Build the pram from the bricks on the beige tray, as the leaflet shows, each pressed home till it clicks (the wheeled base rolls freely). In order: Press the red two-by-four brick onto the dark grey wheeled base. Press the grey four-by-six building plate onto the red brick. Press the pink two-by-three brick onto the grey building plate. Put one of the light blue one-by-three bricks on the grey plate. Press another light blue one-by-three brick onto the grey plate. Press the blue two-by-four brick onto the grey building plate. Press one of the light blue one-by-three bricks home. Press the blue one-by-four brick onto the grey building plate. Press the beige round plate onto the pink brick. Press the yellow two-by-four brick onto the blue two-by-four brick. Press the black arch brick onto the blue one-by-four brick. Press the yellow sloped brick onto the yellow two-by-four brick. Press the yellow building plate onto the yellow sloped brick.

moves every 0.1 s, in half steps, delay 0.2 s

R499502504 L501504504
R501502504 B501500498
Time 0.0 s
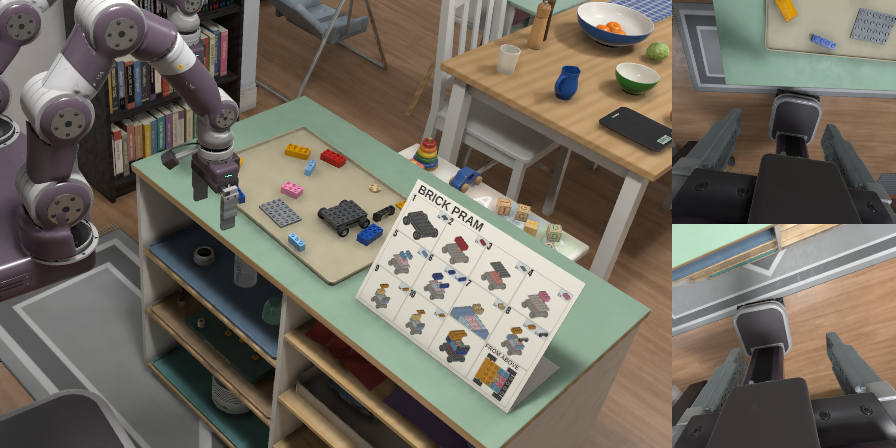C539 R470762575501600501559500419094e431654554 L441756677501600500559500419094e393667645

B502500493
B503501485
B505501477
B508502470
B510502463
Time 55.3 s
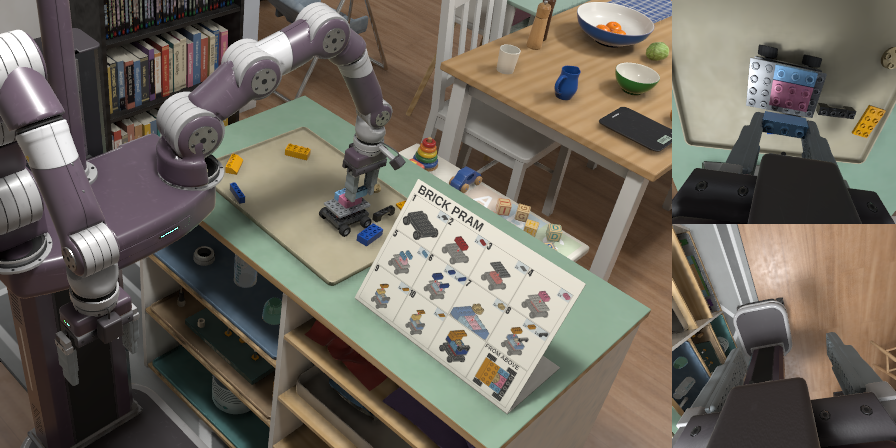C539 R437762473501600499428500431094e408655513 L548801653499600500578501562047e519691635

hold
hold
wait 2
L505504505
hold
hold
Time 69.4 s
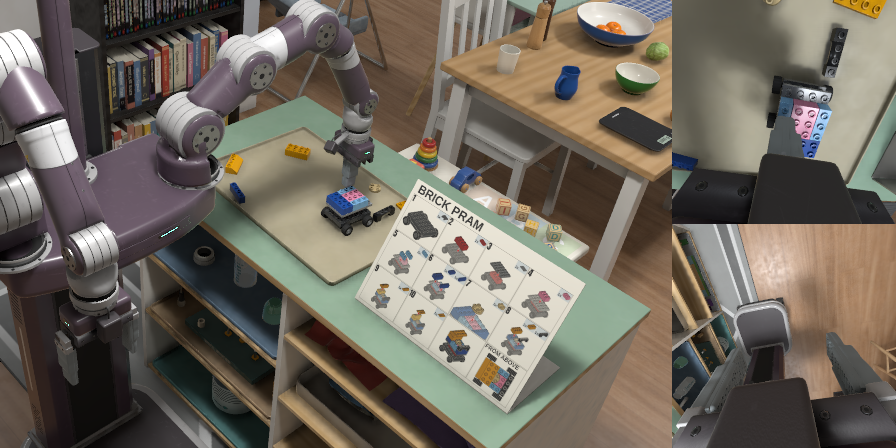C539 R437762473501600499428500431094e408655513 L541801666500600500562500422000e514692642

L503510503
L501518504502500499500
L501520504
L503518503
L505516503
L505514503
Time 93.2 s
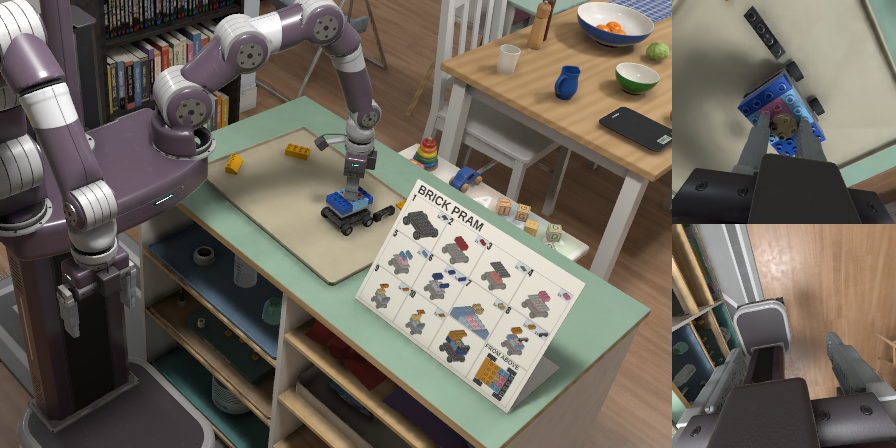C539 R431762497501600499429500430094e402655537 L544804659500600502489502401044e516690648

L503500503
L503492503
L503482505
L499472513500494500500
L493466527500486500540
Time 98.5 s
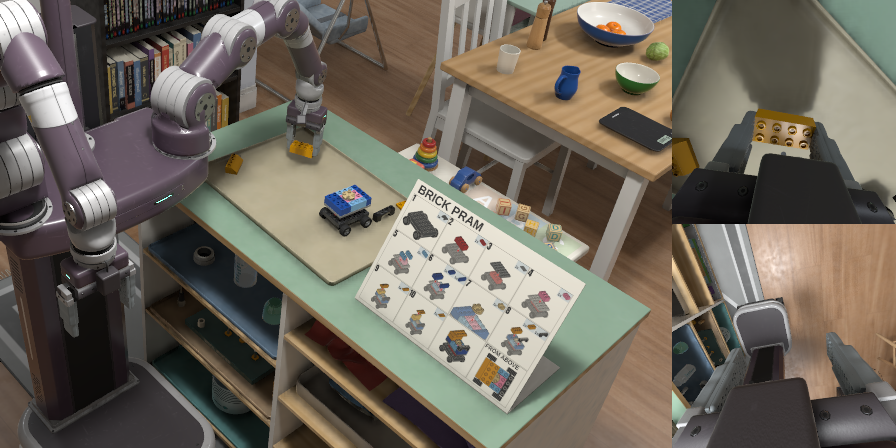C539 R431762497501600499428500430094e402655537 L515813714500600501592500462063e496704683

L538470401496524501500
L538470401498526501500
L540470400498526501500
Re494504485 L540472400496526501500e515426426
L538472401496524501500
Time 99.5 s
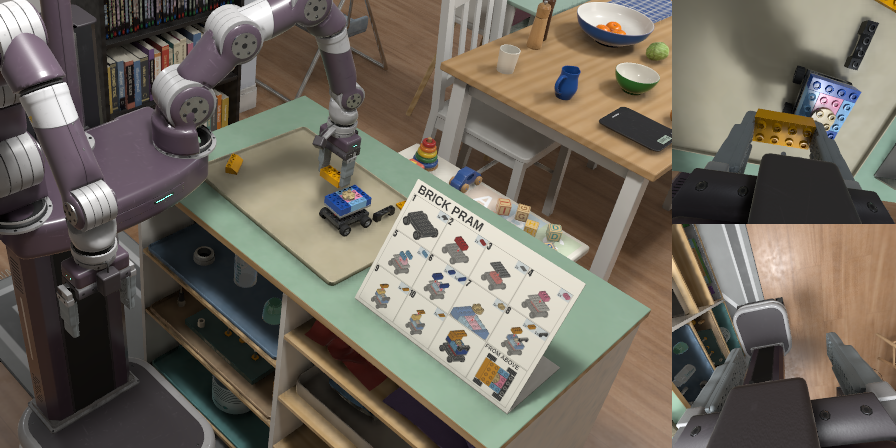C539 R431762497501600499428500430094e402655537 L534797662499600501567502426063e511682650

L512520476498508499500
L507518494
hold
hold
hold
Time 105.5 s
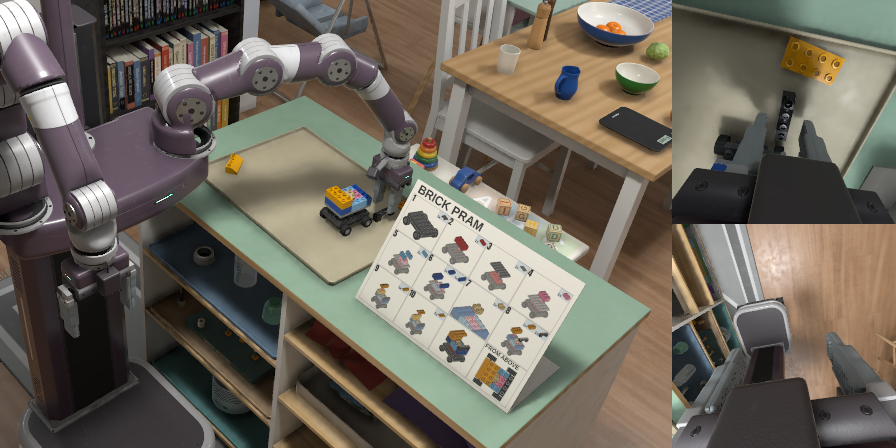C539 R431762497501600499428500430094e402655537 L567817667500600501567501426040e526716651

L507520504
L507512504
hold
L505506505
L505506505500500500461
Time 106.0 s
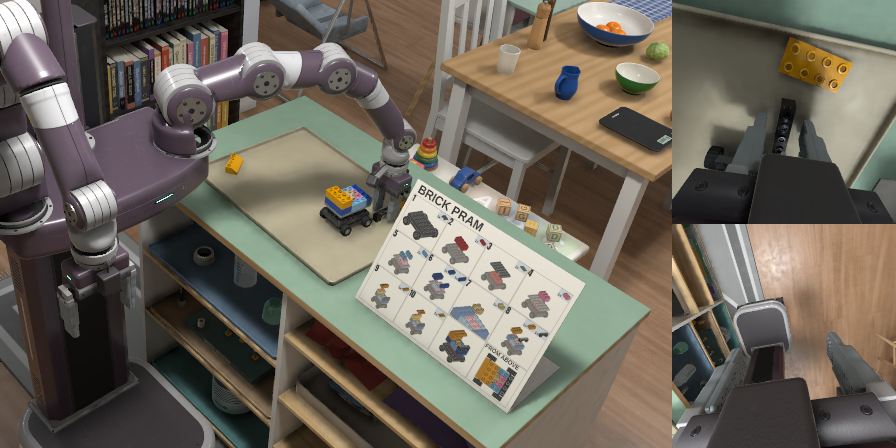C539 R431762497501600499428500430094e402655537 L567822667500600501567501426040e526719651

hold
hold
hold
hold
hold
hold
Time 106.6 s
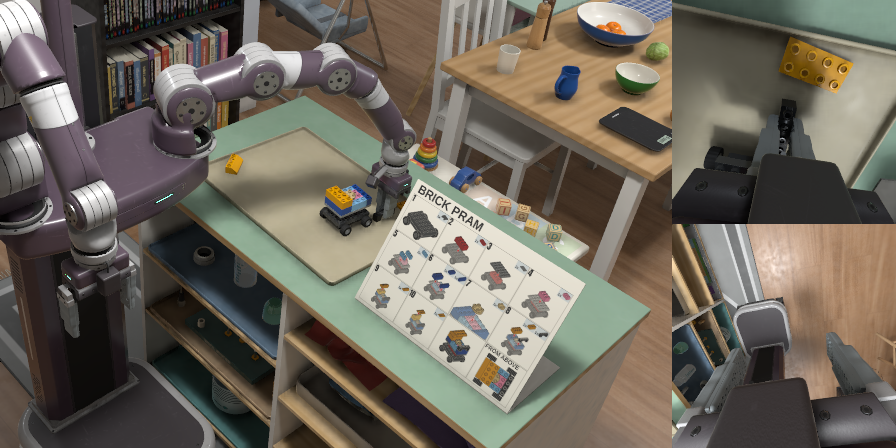C539 R431762497501600499428500430094e402655537 L567822667500600501567501426015e526719651

hold
L505494505
L505478505500498500500
L503450505500494500500
L501428504500490500500
L497416503498482501500
L492418502499472502500
L488438503499460502500
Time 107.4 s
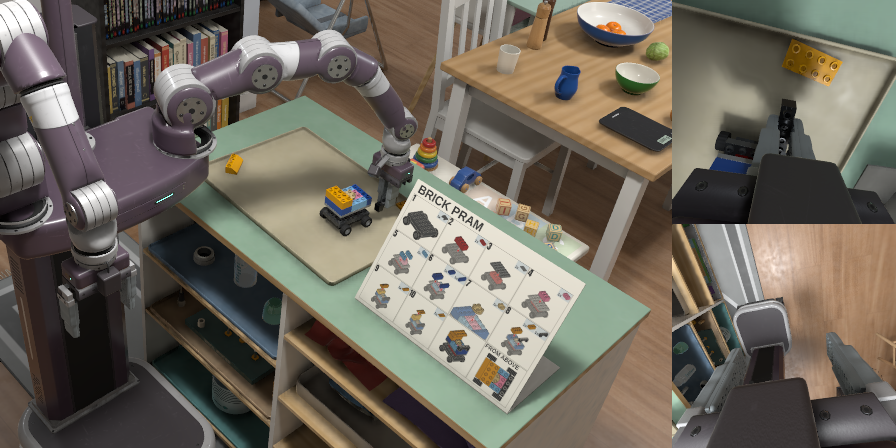C539 R431762497501600499428500430094e402655537 L566810667501600501571500429015e524706650

L486464502499452502500
L484486502498444501500
L484496500500442500500
L482500501500440500500
L482500501500442500500
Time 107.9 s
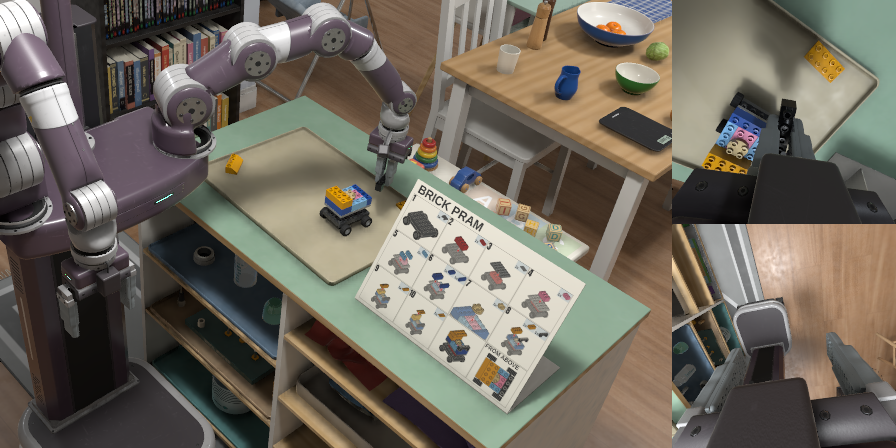C539 R431762497501600499428500430094e402655537 L562797667501600501593500464015e520695650

L482500501500442500500
L482500501501442502500
L482502501498440501500
L482502501498440501500
L482502503500442500500
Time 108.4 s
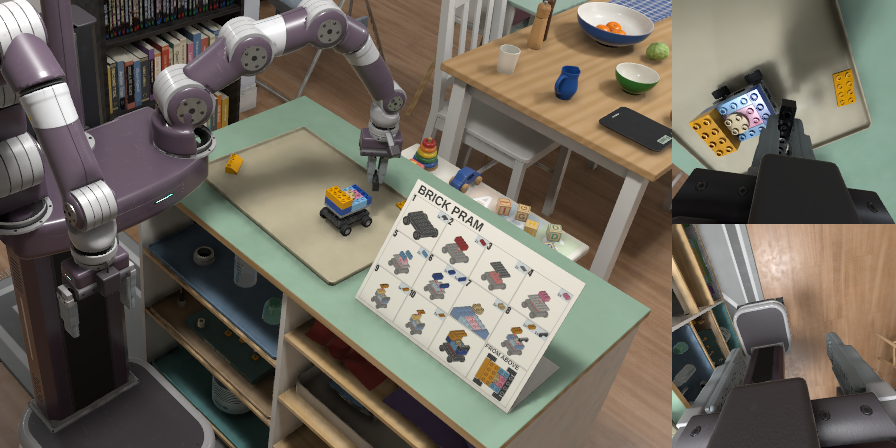C539 R431762497501600499428500430094e402655537 L556797666500600501599500517015e518691650

L482504503501448502500
L486512502501458502500
L494518502500470500500
L499520502500484500500
L501518504
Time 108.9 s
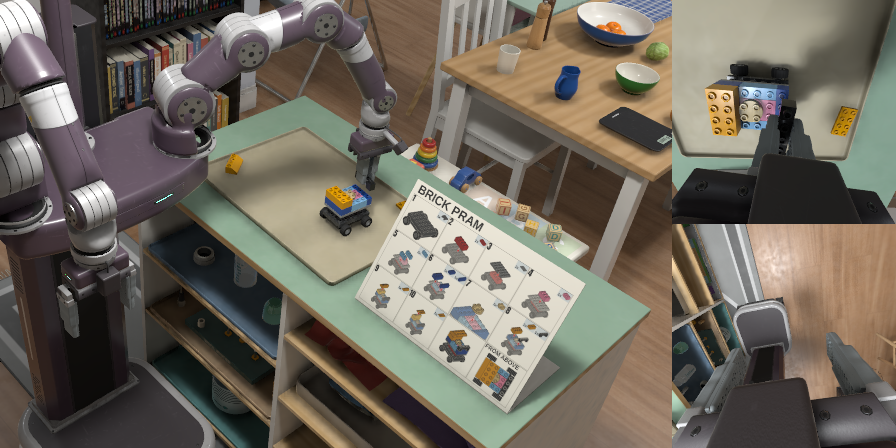C539 R431762497501600499428500430094e402655537 L551798665500600501581500559015e516690650

L503512503
hold
hold
L503508503
L503512505
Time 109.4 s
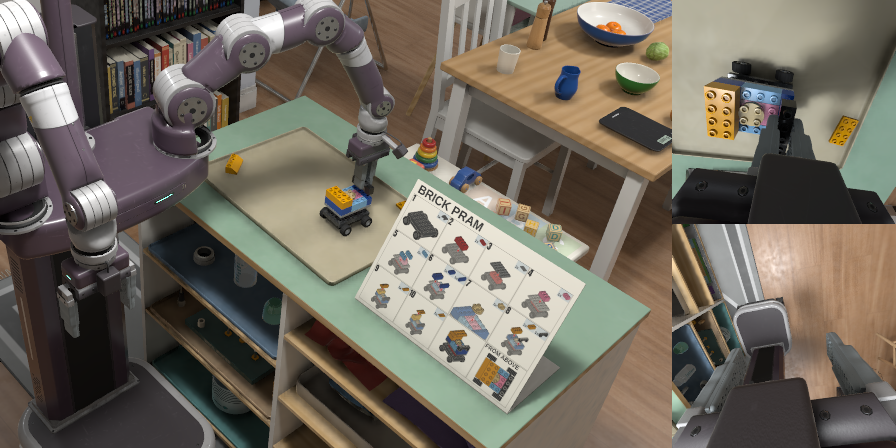C539 R431762497501600499428500430094e402655537 L550800665500600501578500563015e517691650

L503512505
L503508505
L503506503
hold
hold
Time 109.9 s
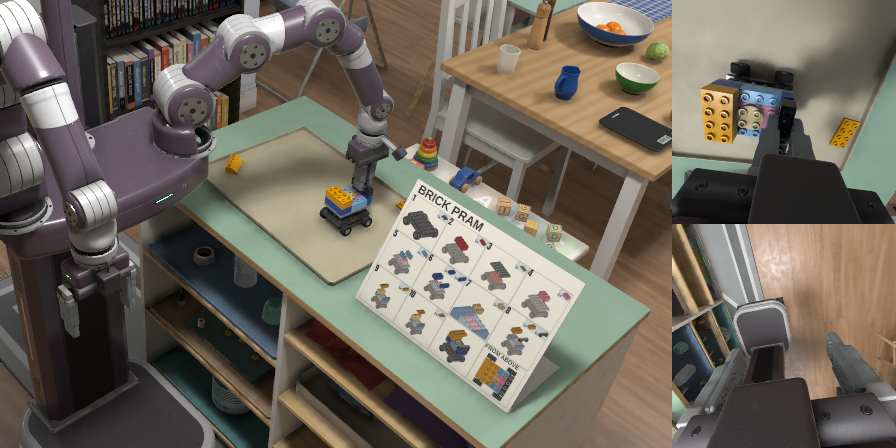C539 R431762497501600499428500430094e402655537 L550802665500600501578500562015e517692651

hold
hold
L505504503
L505508503
hold
L503508505
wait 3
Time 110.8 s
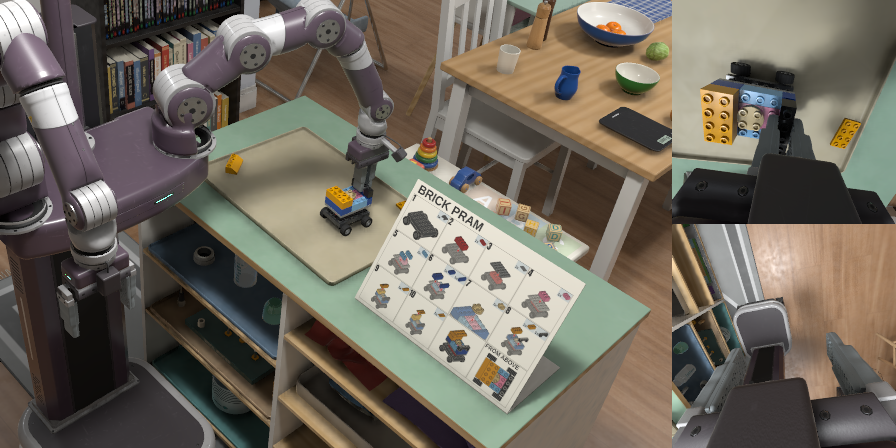C539 R431762497501600499428500430094e402655537 L550802665500600501578500562015e517693651

L505508503
L505512505501502502500
L505514505
L505514503500500500500
L503512503
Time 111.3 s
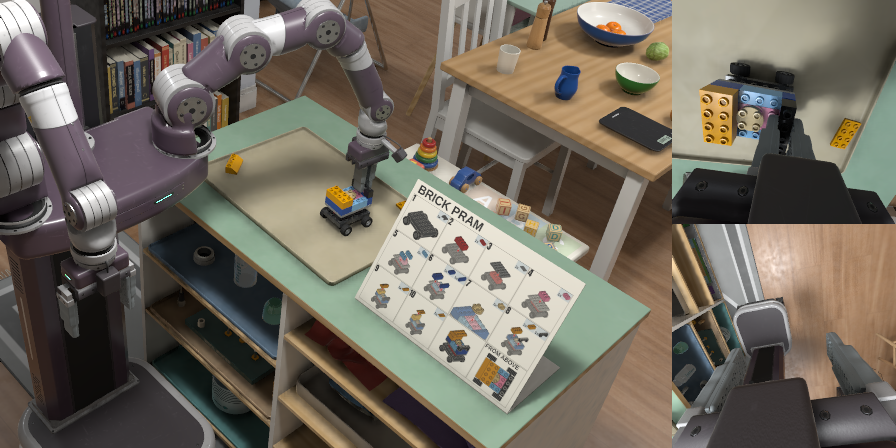C539 R431762497501600499428500430094e402655537 L550803665499600501579500562015e518694651

hold
hold
L503508503
L503504503501500502513
hold
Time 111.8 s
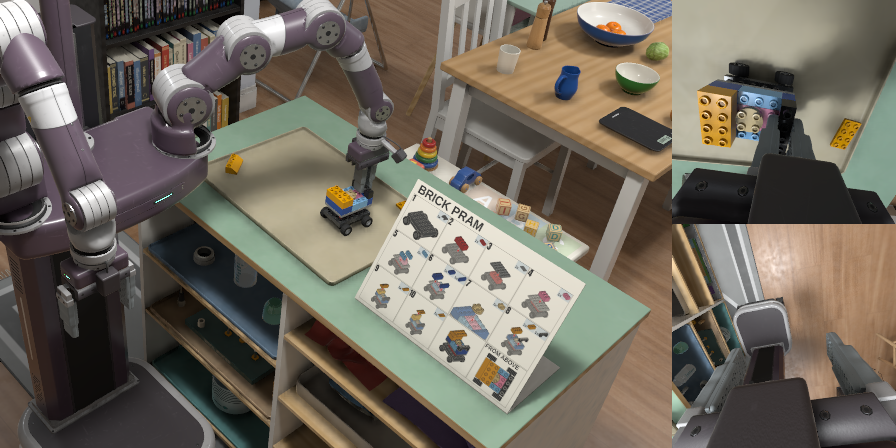C539 R431762497501600499428500430094e402655537 L550803665500600501578499562015e518694651

hold
hold
hold
hold
L505500503
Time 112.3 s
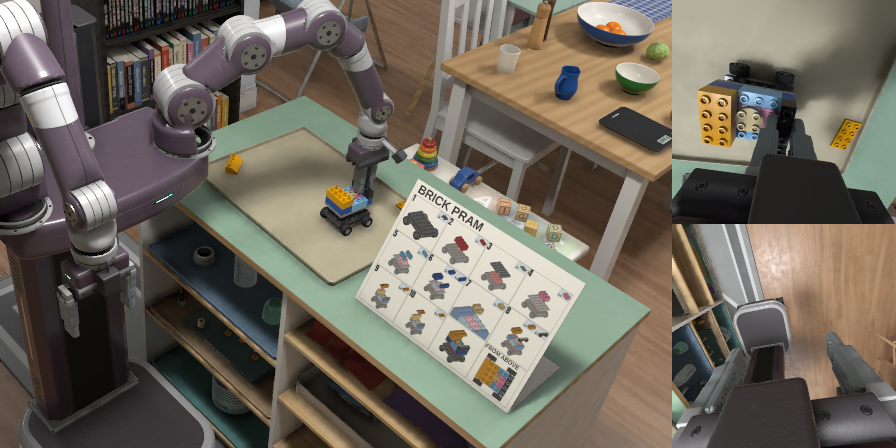C539 R431762497501600499428500430094e402655537 L550803665500600501578500562028e518694651

L503492503
L502482506
L492470510500498500500
L482464517500494500540
L454476529500486500540
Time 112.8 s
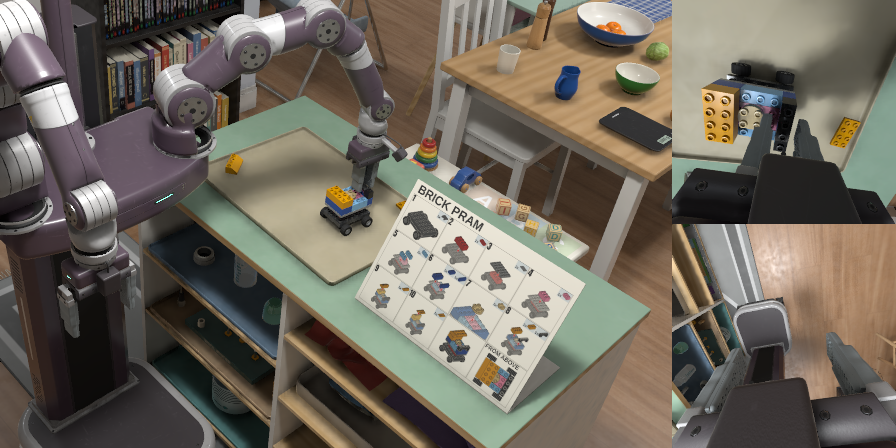C539 R431762497501600499428500430094e402655537 L550800665500600501578500562028e516690650

L430492541498480501540
L414508550498478501524
L407520554501476502500
L407526556501474502500
L407526556501474502500
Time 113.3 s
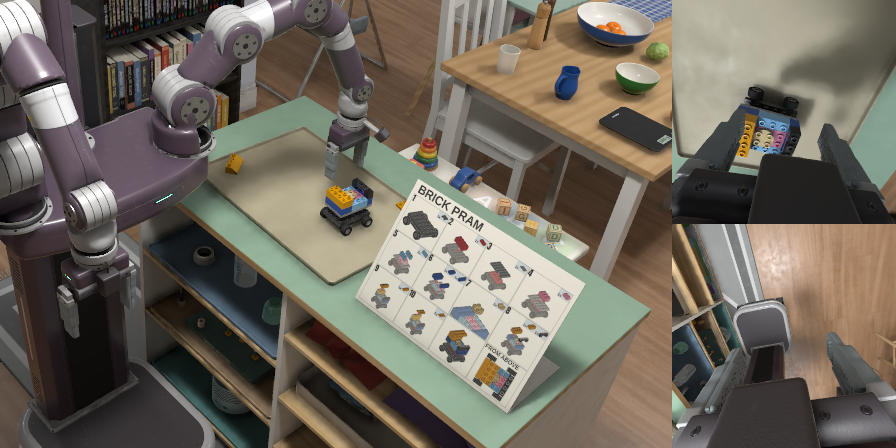C539 R431762497501600499428500430094e402655537 L533796674500600501568499573088e506684658

L405528554501476502500
L405528556500476500500
L405528556500474500500
L403528557501474502500
L403528555501474502500
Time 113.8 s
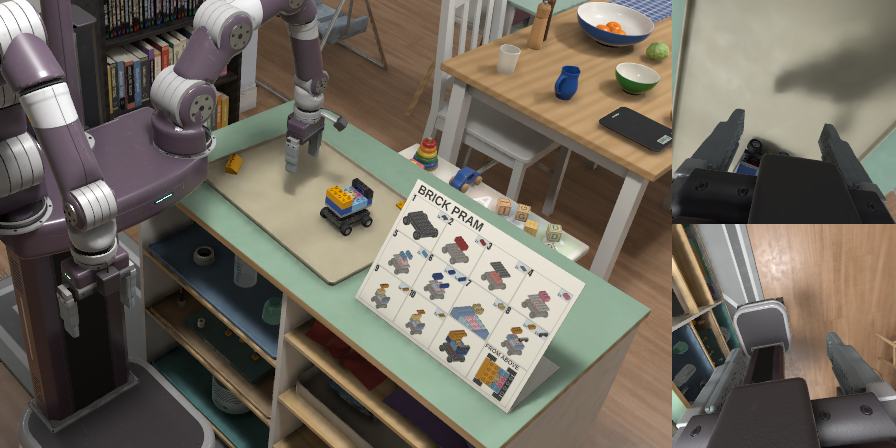C539 R431762497501600499428500430094e402655537 L508803687501600500550500587088e493685672

L405528554501474502500
L405530556502474501500
L407530556502476501500
L418532549501478502500
L434532538501482504500
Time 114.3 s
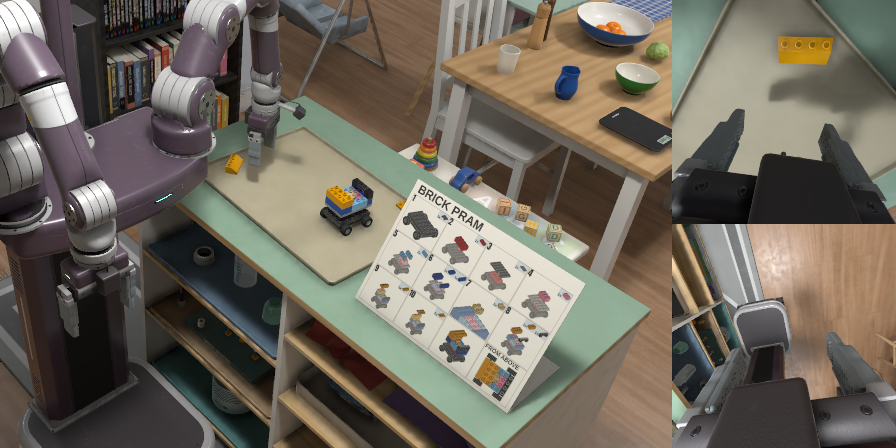C539 R431762497501600499428500430094e402655537 L482809700501600500528500596088e476690684

L460528527501488504500
L481524515
hold
hold
hold
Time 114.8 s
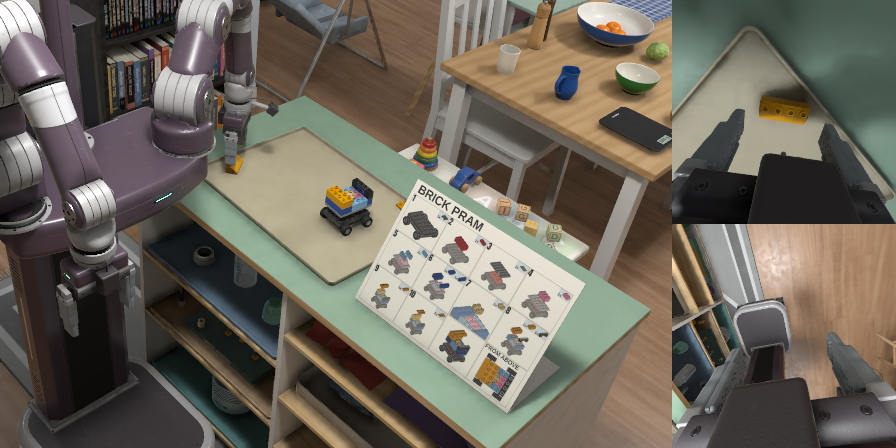C539 R431762497501600499428500430094e402655537 L469815707500600500518500598088e469695689

L503504503
L503506503
L503510503
L502516501
L502526501499498498500
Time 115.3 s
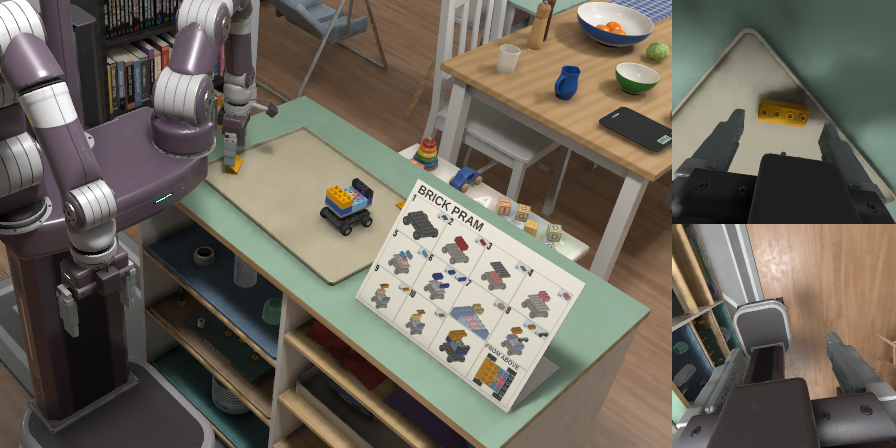C539 R431762497501600499428500430094e402655537 L469815707499600500518500598088e469696689

L502532501
L502526501
L505516503
L505510503
hold
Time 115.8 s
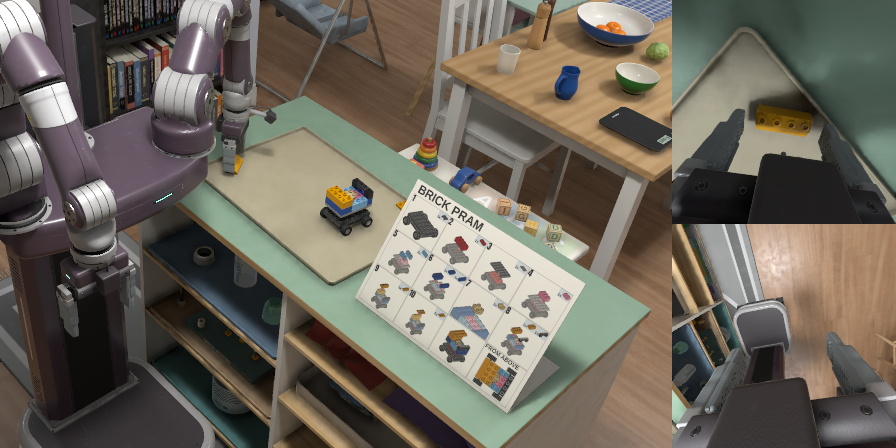C539 R431762498501600499428500430094e402655537 L469821707500600500517500599088e469700691

hold
L505502503500500500460
L505504503500500500460
L503504503500500500460
L503504503500500500490
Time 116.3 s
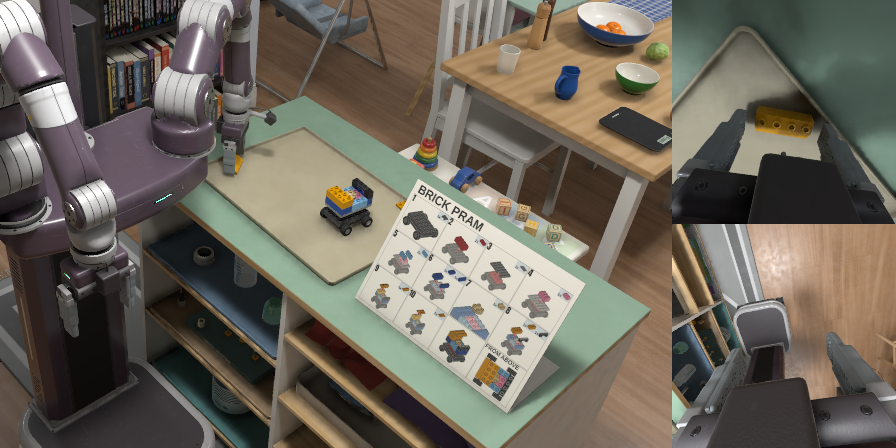C539 R431762497501600499428500430094e402655537 L469821707500600500517500599063e469701691

L503504503500500500490
L505504503500500500490
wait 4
L504494501500502500500
L508484500500504500500
L516472491500514500500
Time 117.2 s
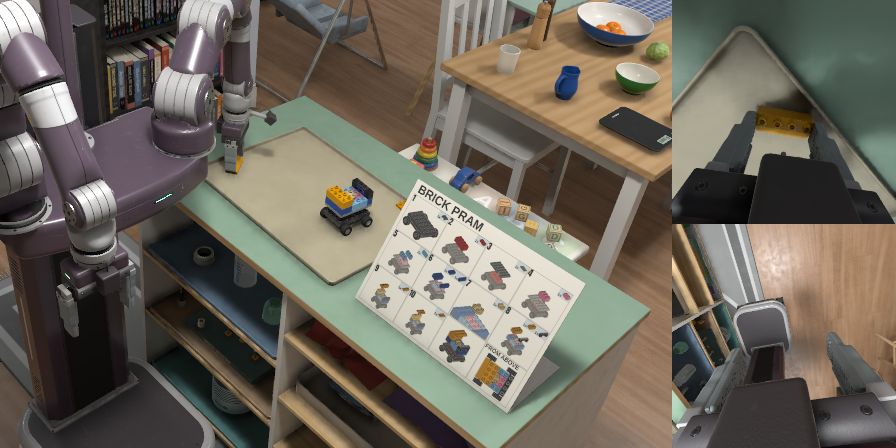C539 R431762497501600499428500430094e402655537 L469821707500600500517500599063e469700691

L528468482498526501500
L544468470498540501500
L556474460498550501500
L561478457500556500500
L563478456500558500500
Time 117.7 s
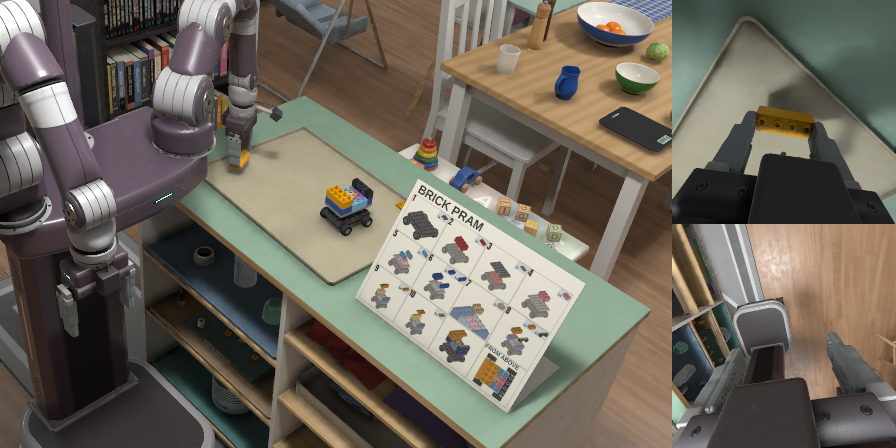C539 R431762497501600499428500430094e402655537 L475813702500600501539499592063e475692685

L563478456498558499500
L562478454498558499500
L562478454498558499500
L565478456498558501500
L565478456498558501500
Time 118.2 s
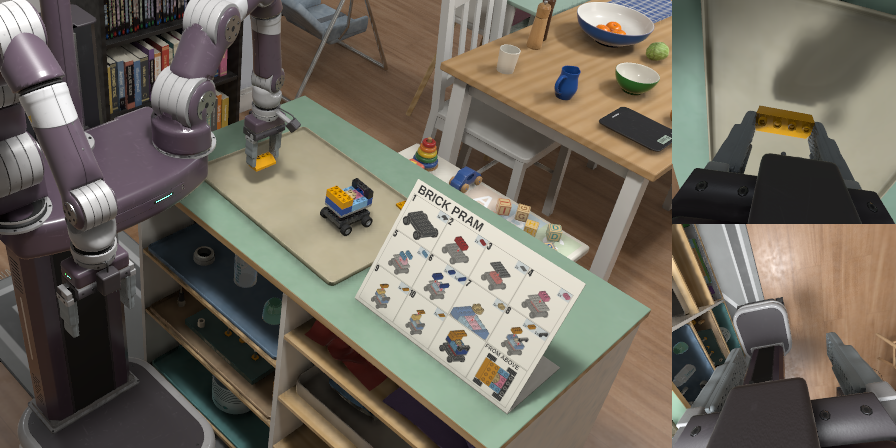C539 R431762497501600499428500430094e402655537 L491806690500600501580499560063e486685675

L563478456498560499500
L563478456498558499500
L563478456498558499500
L563478456498558499500
L563478456498558499500
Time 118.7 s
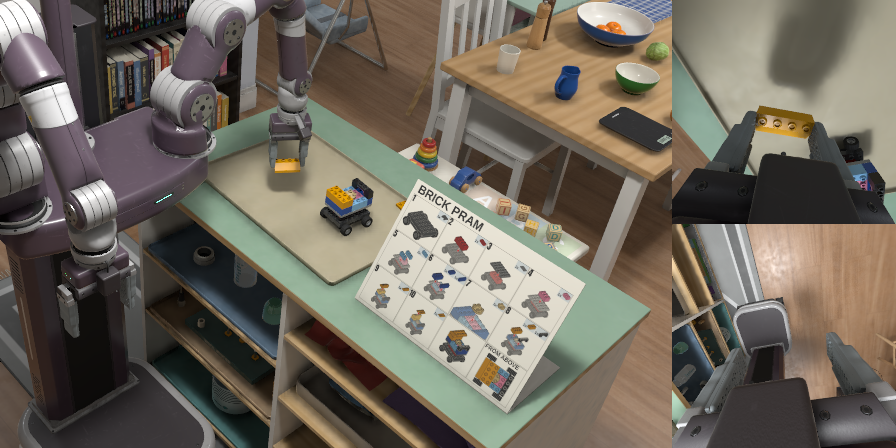C539 R431762497501600499428500430094e402655537 L507799677500600501599500512063e496679663

L563480456498558501500
L563480456500558500500
L563484456499558498500
L563490456498558499500
L561494459498558499500
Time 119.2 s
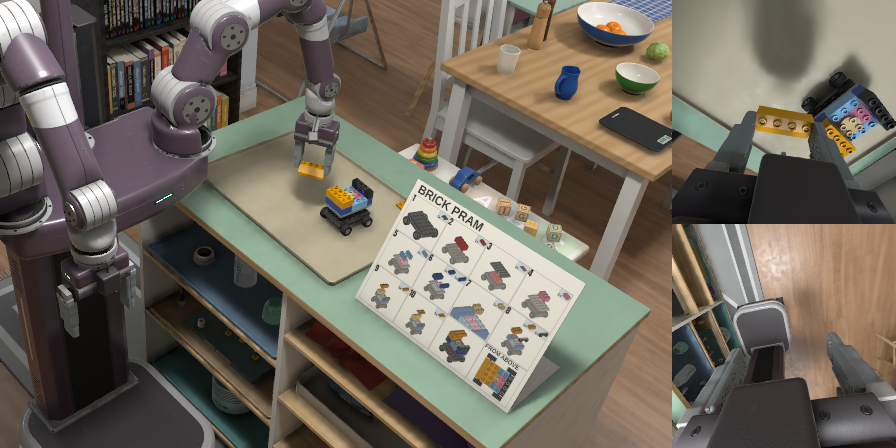C539 R431762497501600499428500430094e402655537 L522793665500600501592500460063e502676651

L558498462498554501500
L546508469498542501500
L534516479499528498500
L518518491499514498500
L508516500
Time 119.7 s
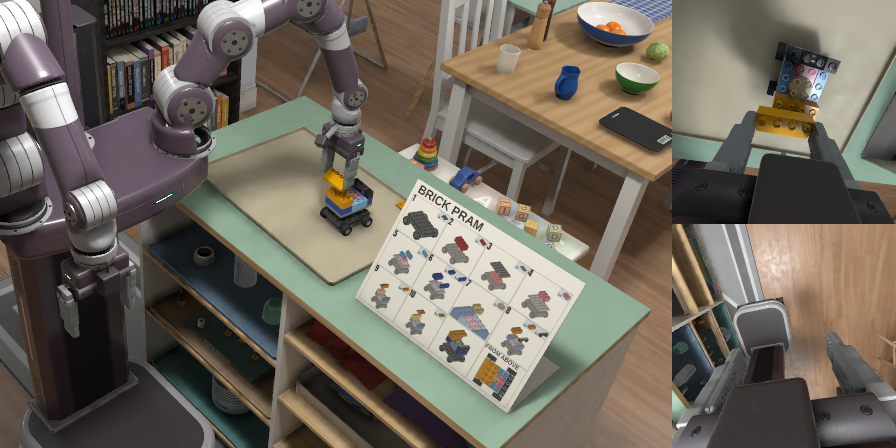C539 R431762497501600499429500430094e402655537 L535792655500600500565500424063e508678644

hold
L503506505
hold
hold
L503506503
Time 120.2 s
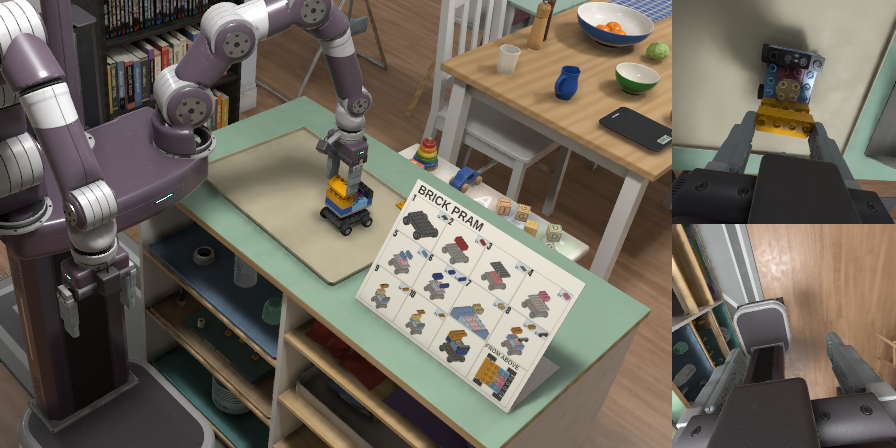C539 R431762497501600499428500430094e402655537 L537794654501600500562500421063e509680645

L502510501
L502512501
L503510503502500499500
hold
hold
hold
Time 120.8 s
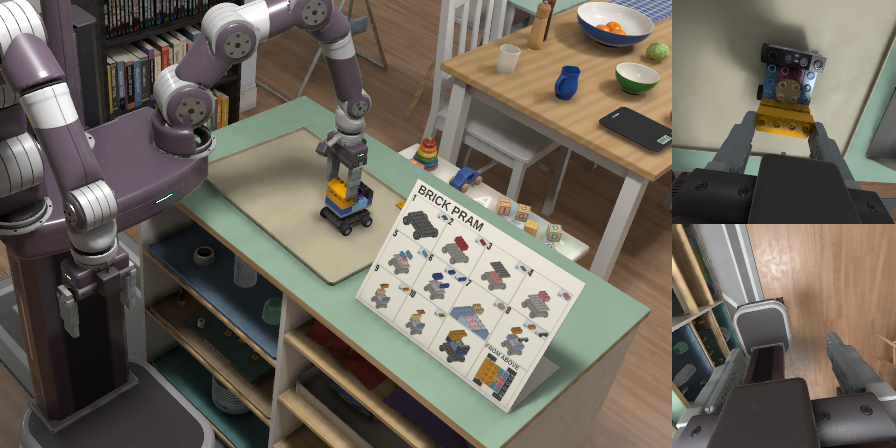C539 R431762497501600499428500430094e402655537 L537796654501600501562500421063e510681644

L501504502
L501506502
L503510503
L503514503
L503518503
L502526501
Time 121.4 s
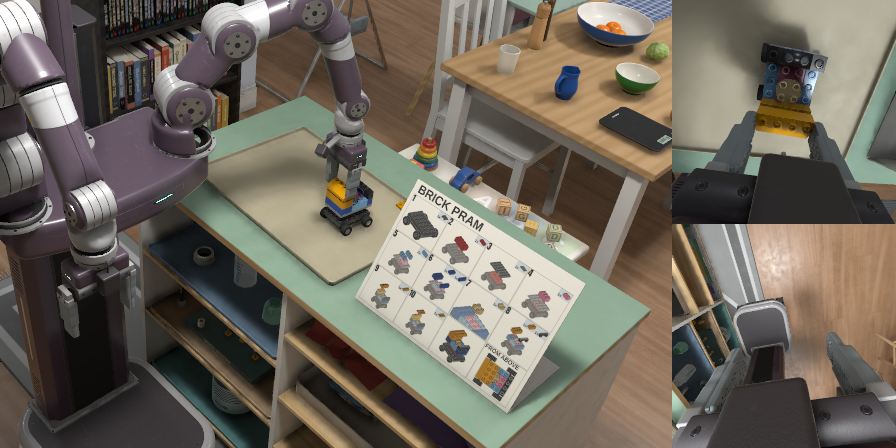C539 R431762497501600499428500430094e402655537 L537796654501600501562500421063e510681644

L503528503
L503530503
L503526503
hold
L500526500
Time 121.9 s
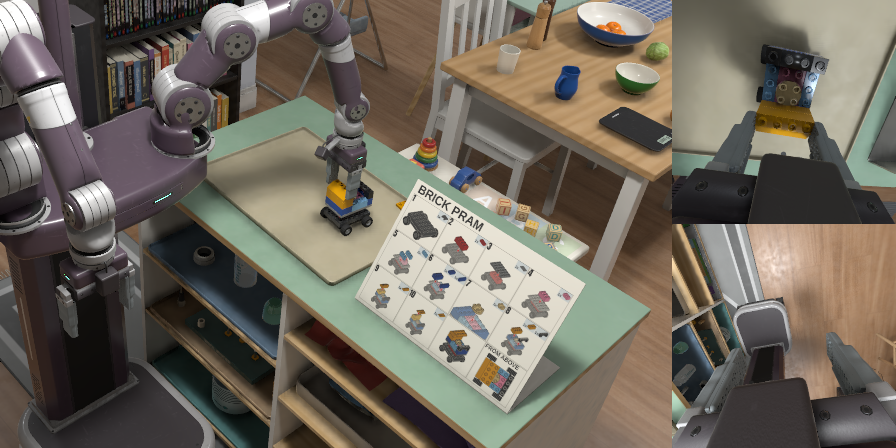C539 R431762497501600499428500430094e403655537 L537797654502600502562500421063e511682645

hold
hold
L500516500
L500506500499500502513
L501504502
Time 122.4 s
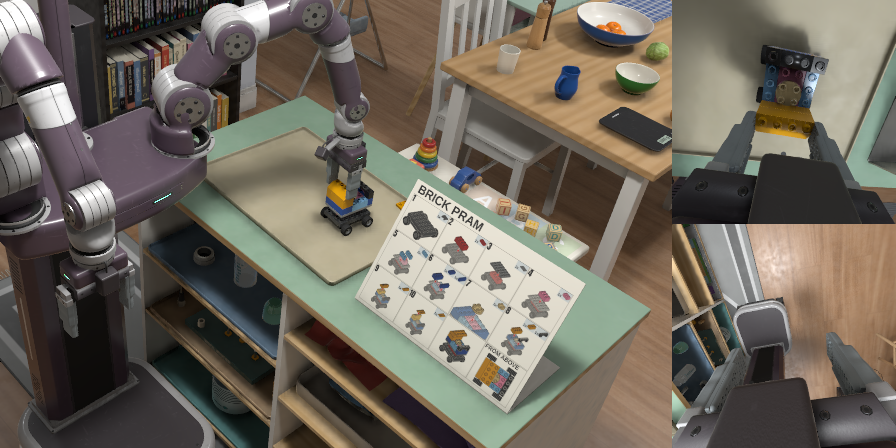C539 R431762497501600499428500430094e402655537 L537797654502600502562500421063e511682645

L503502503498500501500
hold
hold
L503492503
L505482505
